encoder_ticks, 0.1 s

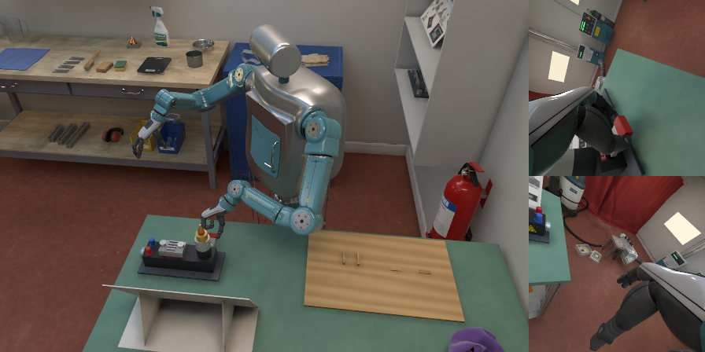R joints 29 47 -15 119 40 -90 31, 472 -315 223, 0 0 -100, 100 0 0, 96, tips 15 -12 123, 21 106 124, 4 106 125. L joints 34 30 -69 113 2 -74 26, 421 92 55, 26 31 -91, -76 65 0, 21, tips 15 -22 124, 14 -71 125, 7 -45 63. Torso joints 424. Base. Camera 850 1172 1283, -41 -66 -64, -84 54 -1
2376,2587,1874,3405,2505,1026,2401,96,15,-12,123,21,106,124,4,106,125,2435,2389,1266,3337,2074,1211,2344,21,15,-22,124,14,-71,125,7,-45,63,424,0,0,2048

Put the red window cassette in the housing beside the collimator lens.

2376,2587,1874,3405,2505,1027,2401,96,15,-12,123,21,106,124,4,106,125,2440,2399,1272,3330,2085,1225,2338,6,16,-48,116,18,-46,118,7,-45,63,424,0,0,2048
